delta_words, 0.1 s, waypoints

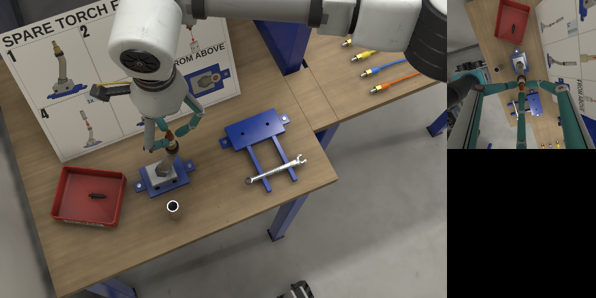R -86 774 333, 0 100 0, 37 0 93, 18, tips 0 -16 200, 14 8 200, -13 8 200. Camera 980, 1 93 37, 100 -1 0

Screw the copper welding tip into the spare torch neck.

R left 1 ccw 51 close 1i500499500m501499500
